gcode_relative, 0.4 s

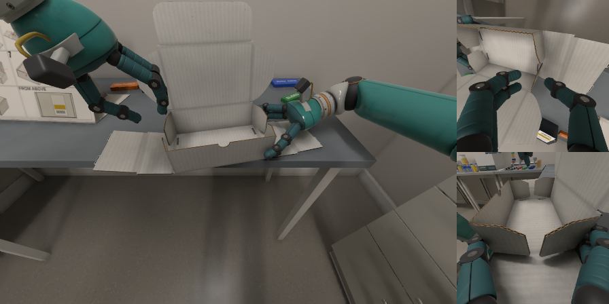R 491 -70 789, -20 93 -32, 98 20 -1, 126, tips 0 -80 142, 12 86 140, -12 80 143. L 435 147 881, 29 -29 -91, -18 92 -35, 37, tips 0 27 146, 12 -27 146, -12 -26 146. Base. Head 0 45. Camera 189 0 1018, 71 0 -71, 0 -100 0

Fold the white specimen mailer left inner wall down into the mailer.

T2 G91 G1 X-28.8 Y80.0 Z-21.1 A-21.7 B-3.0 C-0.6 S37.0
